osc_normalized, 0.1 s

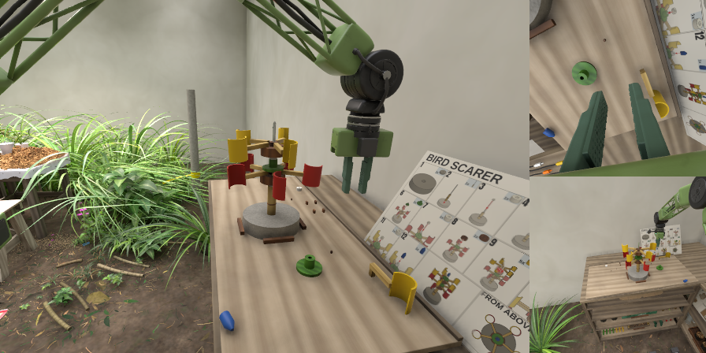R 983 -136 195, 0 0 -100, 96 -28 0, 26. Base. Camera 616 -593 413, 31 90 -32, 95 -32 3

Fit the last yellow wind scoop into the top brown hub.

[0.032, -0.119, -0.121, 0.002, 0.002, 0.049, 0.50, 0.000, 0.000, 0.000]
